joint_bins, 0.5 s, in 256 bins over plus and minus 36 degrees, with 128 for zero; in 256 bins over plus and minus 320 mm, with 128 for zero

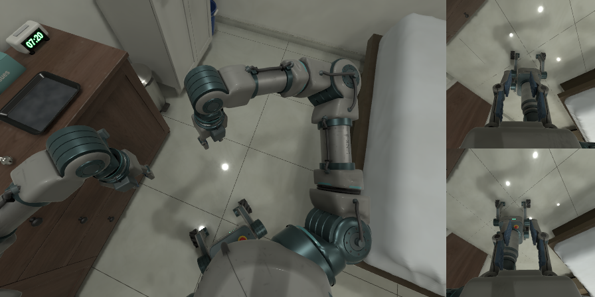R joints 128 36 -80 113 112 -102 79, 452 -110 890, -1 1 -100, 3 -100 -1, 36. L joints 131 38 -84 114 113 -100 81, 449 114 889, 0 -1 -100, 2 -100 1, 35. Torso joints 113. Base. Camera 255 -31 1370, 31 -18 -93, -51 -86 0

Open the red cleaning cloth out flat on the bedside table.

128 128 128 127 128 128 127 97 128 128 128 127 128 128 127 94 128 76 151 90
